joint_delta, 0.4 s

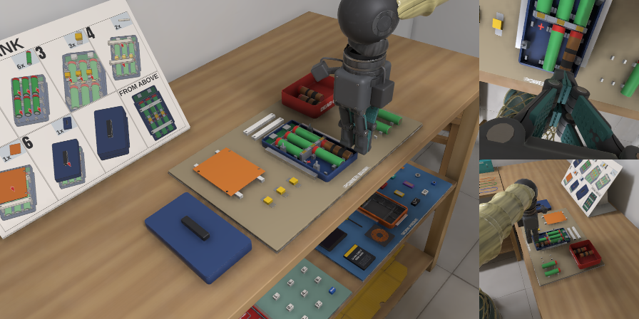R joints 118 14 72 106 -66 -74 64, 606 144 68, 0 0 -100, 35 -94 0, 0. Torso joints 439. Camera 103 533 556, 73 -24 -64, -39 -92 -9

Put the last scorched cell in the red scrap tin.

R494507487532487519520500
